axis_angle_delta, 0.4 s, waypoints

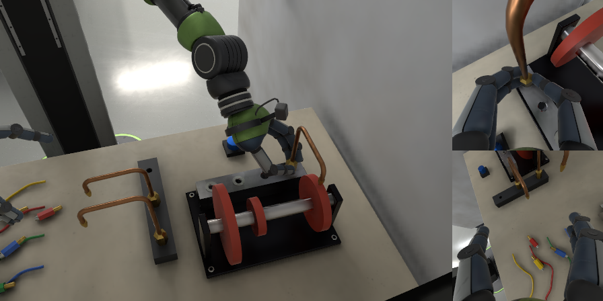R 522 -38 141, 26 63 -73, 87 -48 -11, 126, tips 0 -75 146, 12 74 147, -12 74 147. L 626 399 75, 43 58 -70, 73 -68 -11, 10, tips 0 13 144, 12 -11 145, -12 -15 146. Base. Camera 1001 100 658, -59 26 -76, 40 92 1

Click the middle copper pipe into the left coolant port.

right position: -0.1 0.0 0.0; rotation: 0.83 -0.56 -0.05 0.1
left position: -0.2 -0.2 0.2; rotation: 0.18 -0.98 0.03 0.3; gripper: 1.6; thumb: 0.0 0.4 0.1; index: 0.0 -0.4 0.0; middle: 0.0 -0.4 0.0
base: 0.0 0.0 0.0
